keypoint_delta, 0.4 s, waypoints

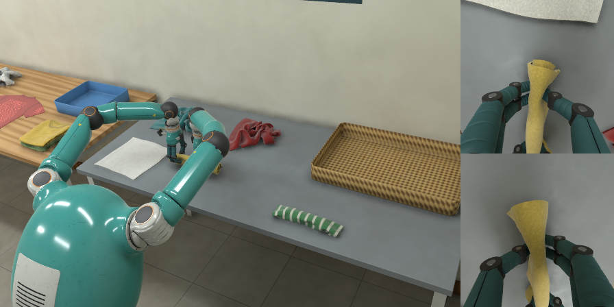R -212 1104 1550, -1 100 1, -51 1 -86, 10, tips 0 -13 144, 12 14 146, -12 14 146. L -325 1104 1615, 1 100 1, 50 -1 87, 9, tips 0 13 144, 12 -14 146, -12 -14 146. Base. Camera 1153, -5 56 82, 100 10 0

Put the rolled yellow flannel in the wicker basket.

R498455496495501492504501508t500504499i500496499m500495499 L498455498496500490505499506t500496499i500503499m500505499 B500500500
